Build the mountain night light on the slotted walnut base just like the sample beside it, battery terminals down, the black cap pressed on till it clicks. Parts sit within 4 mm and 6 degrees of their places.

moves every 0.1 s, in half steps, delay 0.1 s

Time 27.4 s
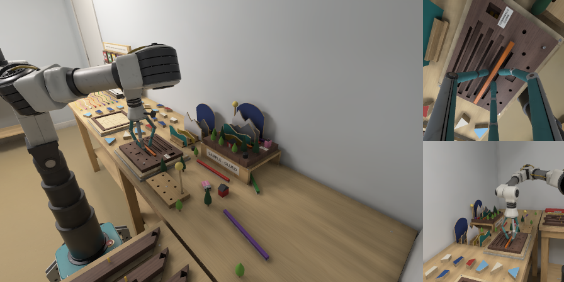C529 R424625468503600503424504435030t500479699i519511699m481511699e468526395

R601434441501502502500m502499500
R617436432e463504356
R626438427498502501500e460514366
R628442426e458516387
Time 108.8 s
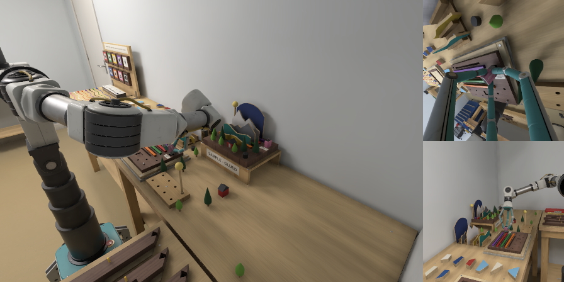C529 R457623454457583535475526407026t500476701i512495699m479503704e454546347

R495500497497500503500
R498500501490500509500
R504500505486500515500
R505500509483500520500
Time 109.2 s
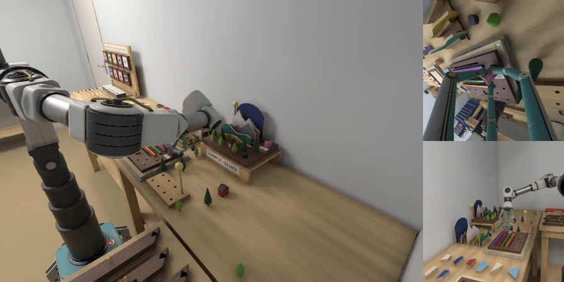C529 R457623453454583533474523406026t500476701i512495699m479503704e454546348

R503500510486500517500
R500500508493500513500
R499502504503500510500
R499504498512500511500
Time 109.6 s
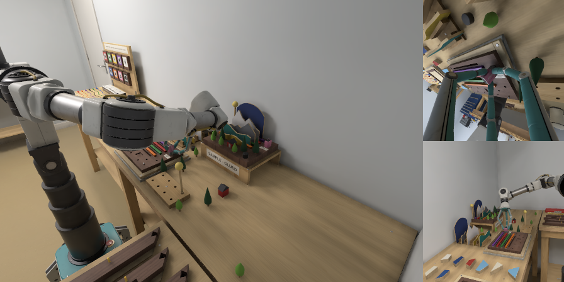C529 R458624454447580527472514405026t500476701i512495699m479503704e458546355

R503506495519500515500
R504508492522502518500
R506508492522502518500i500498500
R505510490522500518500i500496499
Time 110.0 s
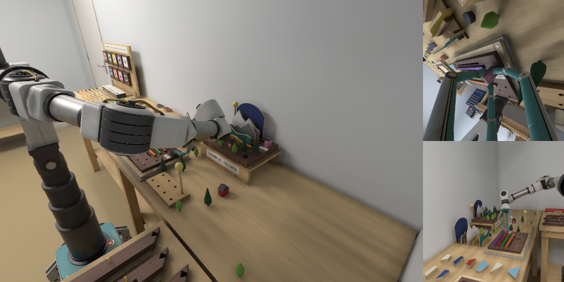C529 R458624454440572535471521407026t500476701i512495699m479503704e458549354

R504508492519500513500i500495499
R503506495511500507500i500495498
R498500501497498497500i500495499e504496507
R497496503483496486500i500495499e508482512
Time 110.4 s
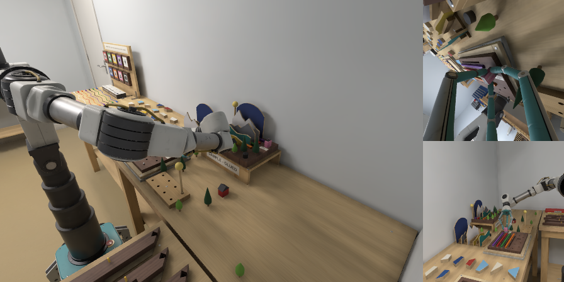C529 R459626453435563542469528409028t500476701i513490698m479503704e457551353

R495492506474494477500
R494490506468494472500
R494490508465494469500
R492492509465492469500
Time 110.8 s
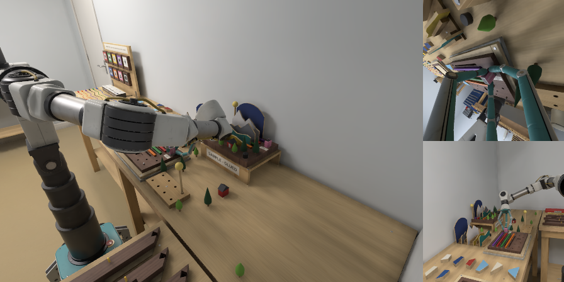C529 R459626453442576530474518405030t500476701i513486698m479503704e458548355

R494494508465492469500
R492494509468492472500
R494496506474496479500
R495498504483496486500
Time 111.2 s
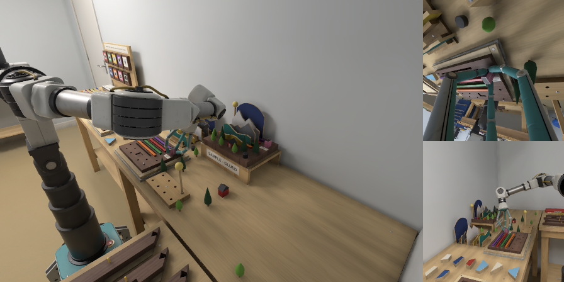C529 R459626453456589511480503402030t500476701i513486698m479503704e461544362

R498500501491498492500
hold
hold
hold
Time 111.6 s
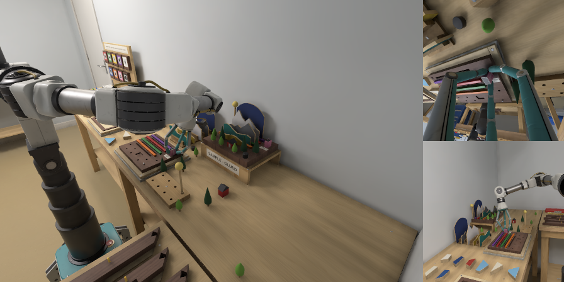C529 R459626453460591506481498402030t500476701i513486698m479503704e463542365

hold
Rt500490500i503516502m490506500
hold
Rt500491499i502515501
Rt500493500i500514501m495504500
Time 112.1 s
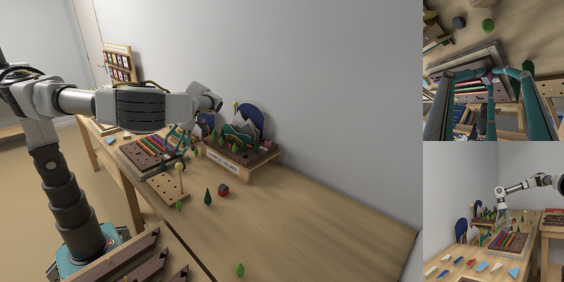C529 R459626453460591506482498402036t500469701i514498699m473507704e463542365

Rt500498499i498509500m501503498
Rt500501500i499503500m501505498
Ri500498500m502505498
Rt500502500m502504498
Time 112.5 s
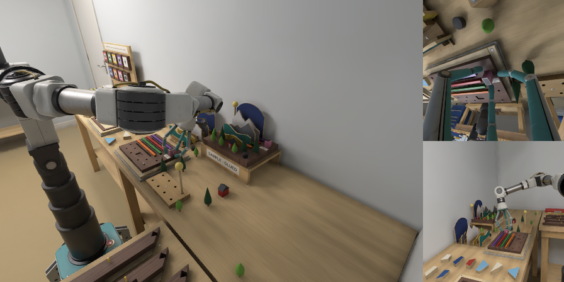C529 R459626453460591506482498402043t500464700i513510699m470512703e463542365

Rm502502497
Ri500499500
hold
hold
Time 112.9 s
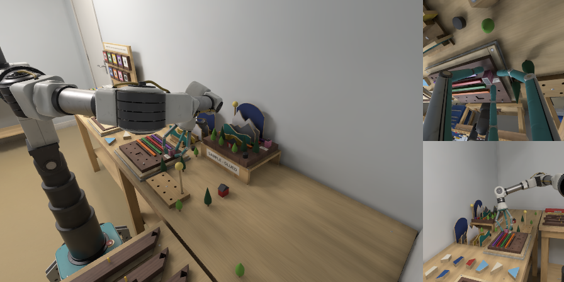C529 R459626453460591506482498402041t500466700i514508700m473515699e463542365

R496476501
R497456505501498497500
R506432519503490491500
R518426538505478482500e511466528
R539440570507460468500e520458565
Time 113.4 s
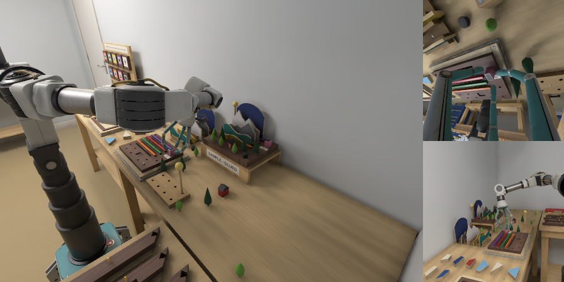C529 R460621454461592506483499401041t500466700i514508700m473515699e463541365

R553468595510446457500
R559500609508436451500
R559526609504434453500
R547552588500446460500
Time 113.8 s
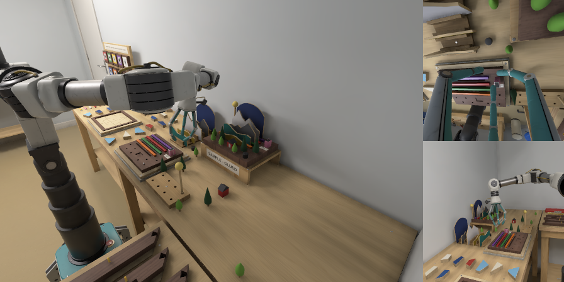C529 R469615467480598503511505401041t500466700i514508700m473516699e467534379

R532570563499462471500
R517572533501480483500
R506562513501490491500e503522518
R501538502e501514504
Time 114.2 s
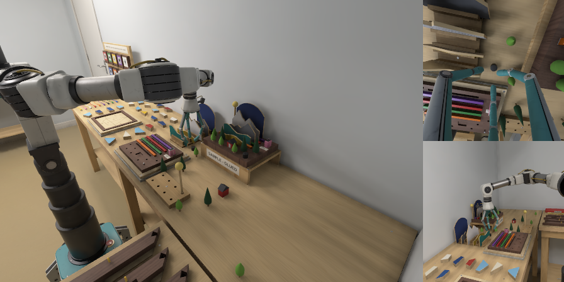C529 R477625480498600499537500407041t500466700i514508700m473515699e469535393

Re501502502
hold
hold
R496498501
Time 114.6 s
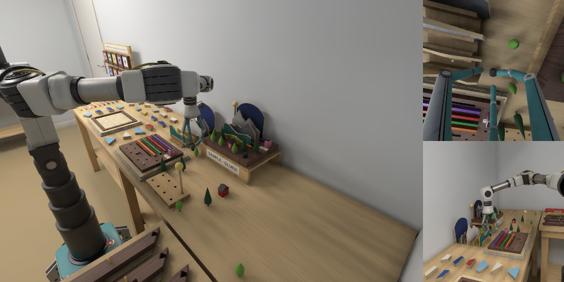C529 R478630480500600500538500408041t500466700i514508700m473515699e469536394

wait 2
Rt500506500i507504500m504498500
hold
Rt500506500m504498500
Rt500506500m504498500
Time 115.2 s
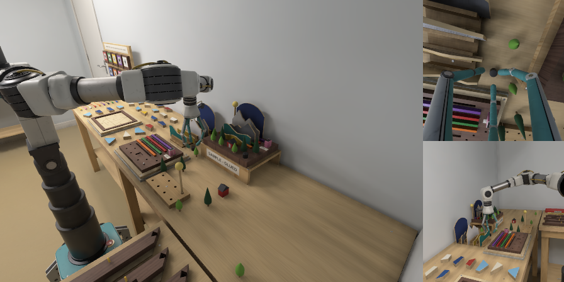C529 R478631480500600500538500408040t500471700i519510700m475514699e469536394

Rt500507498i492496498m508496498
Rt500502500i500501500m501499500
R498502501i501501500m500500501
R499514503m498501501
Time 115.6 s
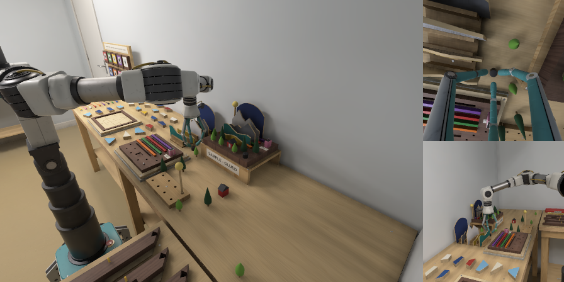C529 R478631480500600500538500408028t500478699i516509699m482511698e469536394

R497526503
R497532503
R496526501
hold
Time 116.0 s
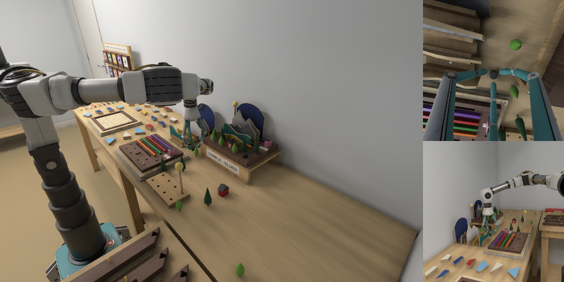C529 R478634481500600500538500408034t500476700i520512699m480512699e469538395

hold
hold
hold
Rt500506500i496498500m504498500
hold
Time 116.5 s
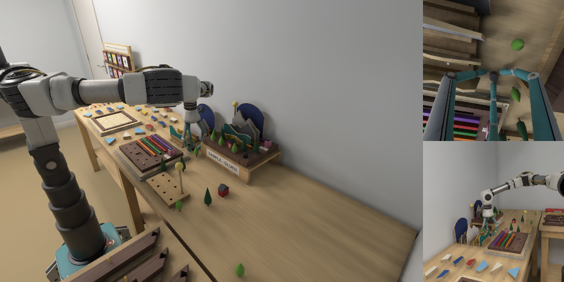C529 R478636481500600500538500408034t500476700i520512699m480512699e469539395

Rt500506499i496498500m504498500
Rt500506499i497498500m504498500
Rt500505500i497498500m504498500
Rt500504500i497498500m504498500
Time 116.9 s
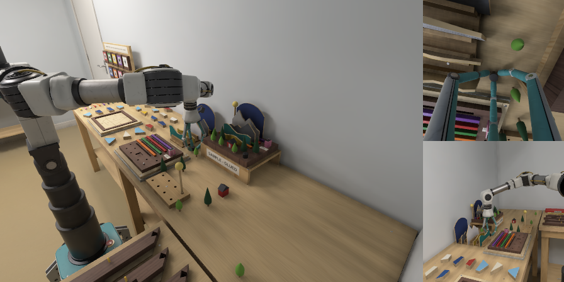C529 R478636481500600500538500408022t500484699i515509699m484509699e469539395

Rt500501500i499499500m501499500
Rt500505498i492495497m508495497
Rt500510496i486491494m514491494
Rt500513495i483490493m517490493
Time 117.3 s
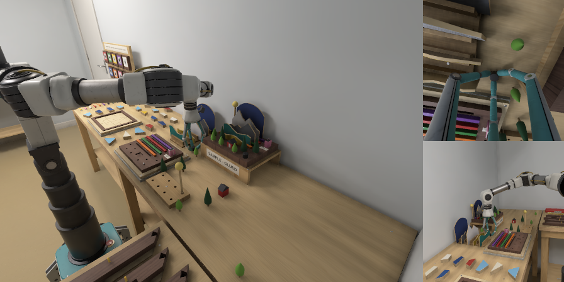C529 R478636481500600500538500408019t500486699i514509699m486509700e469539395

R498486501
R496466499
R492436496
R484408490
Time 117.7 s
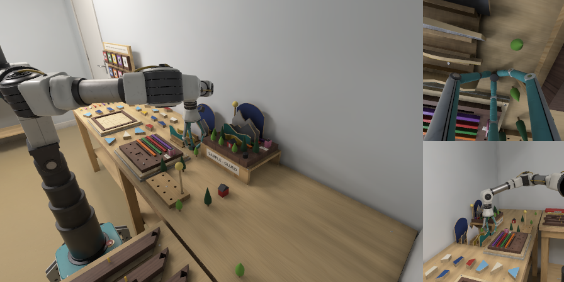C529 R478635480500600500538500408016t500487698i513508699m487508699e469538395

R466400471
R438410444
R412436421e483476413
R395462405e479486400
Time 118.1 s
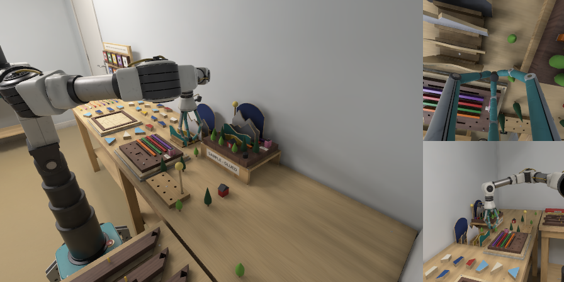C529 R473620476500600500538500408016t500487698i513508699m487508699e468533388

R387482399
R385492396
R385500396
R385508396
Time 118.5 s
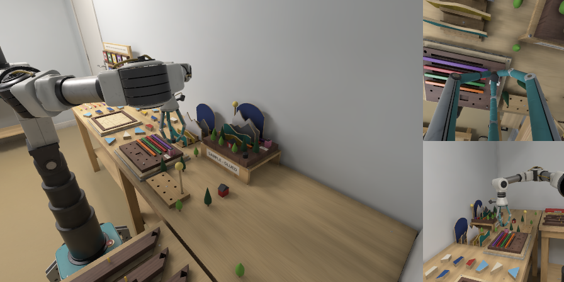C529 R456615460501600501538500408016t500487698i513508699m487508699e464531372

R390514403
R398518410e463524422
R419524429e469522434
R446534454e479518459
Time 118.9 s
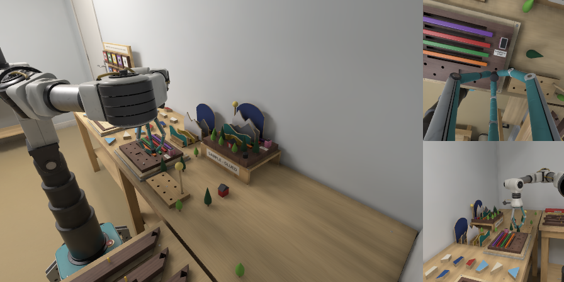C529 R438617443501600501538500408016t500487698i513508699m487508699e459535357

R469534476
hold
R493508498
hold
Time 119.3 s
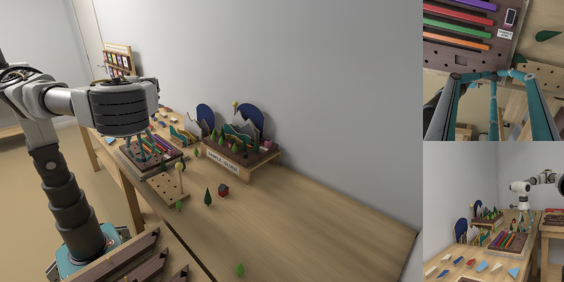C529 R431623436500600500538500408016t500487698i513508699m487508699e457537353

hold
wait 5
R496500501
R494502502
R494506502501500502500
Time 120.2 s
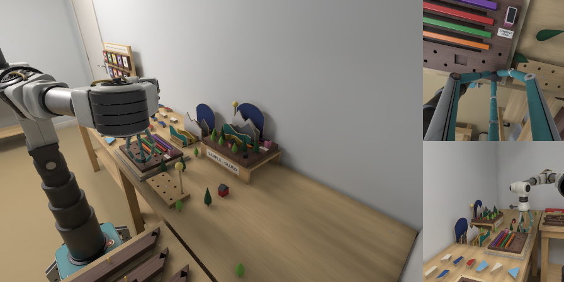C529 R431623436500600500538500408016t500487698i513508699m487508699e457538353

R494508502
R496508501
R496508501
R496510501
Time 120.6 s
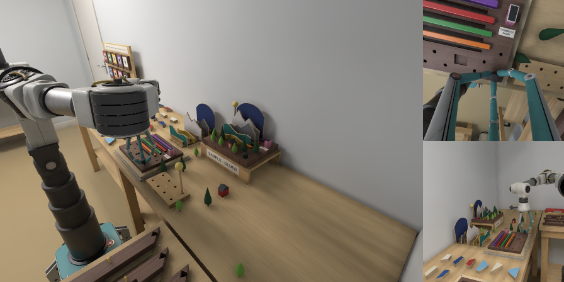C529 R430625436499600500538501408016t500487698i513508699m487508699e457538353

R496512501
R497510499
R497508499t500511496i483490493m517492493
R498506501
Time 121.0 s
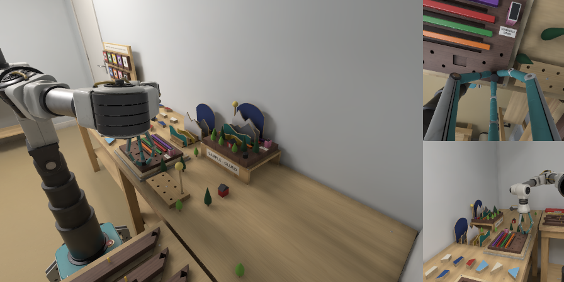C529 R430627436499600500538501408016t500487698i513508699m487508699e457539354

R496504501
R496504501
R498498501
hold
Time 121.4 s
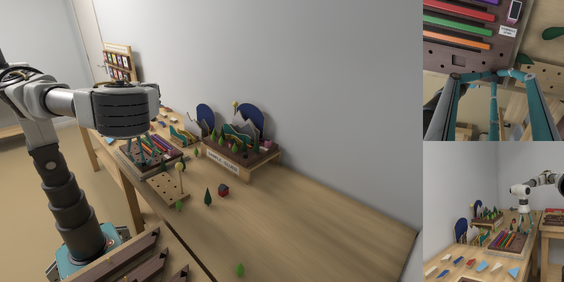C529 R430627436499600500538501408015t500488698i514508699m488508698e457539354

Rt500510497i483491494m515491495
hold
hold
hold
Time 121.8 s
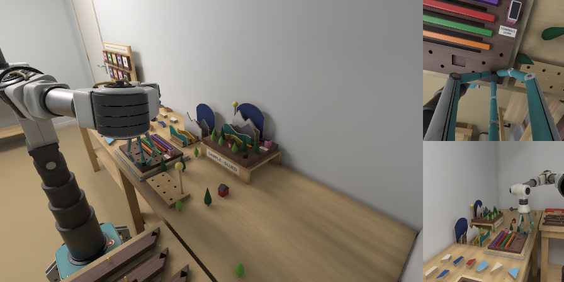C529 R430627436499600500538501408016t500487698i513508699m487508699e457539354

Rt500508498i488494496m511494496
Rt500502499i496498499m503498499
Rt500499500i501500500m499500500
Rt500499500i501501500m499501500
Rt500498500i502501500m499501500
Rt500498500i502501500m498501500
R496498501t500497500i502501500m498501500
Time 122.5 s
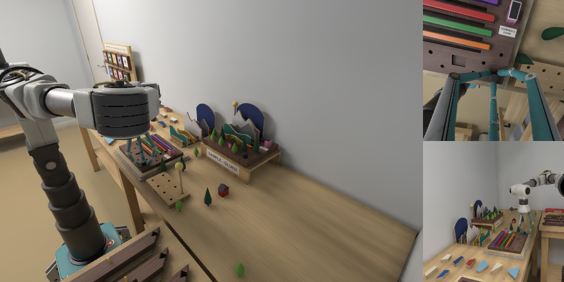C529 R430627436499600500538501408020t500485699i515509699m485509699e457539354

Rt500497500m498501500
R496494501t500497500m498501500
R496480501t500497500
R496468501t500498501
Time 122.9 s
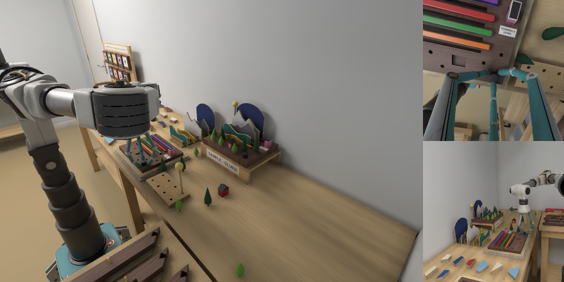C529 R430627436499600500538501408026t500481699i517510699m483510699e457539354

R496470501i501501501
hold
hold
hold
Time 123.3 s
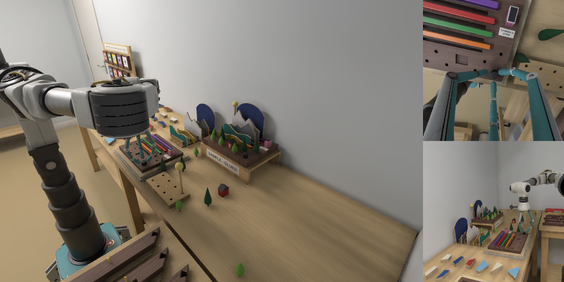C529 R430623436499600500538501408029t500479700i518511700m482510699e457538353

Rt500501500i499499500
R497494499499500498500t500505500i495497500m503498501
R497492499t500505500
Rt500505500i495497499m504498500
R498498501499500498500t500505500i495497500m505497500
